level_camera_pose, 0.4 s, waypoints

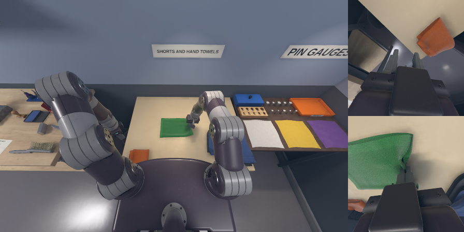R 133 855 481, -14 99 1, 99 14 0, 5. L -348 702 322, 0 100 1, 58 1 -82, 41. Base. Head 0 56. Camera 1695, 0 83 56, 100 0 0
R533714370486599501599514500005 L413675330500600501558501418041 B500500500 E500500

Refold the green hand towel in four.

R518698370495600500600505501000
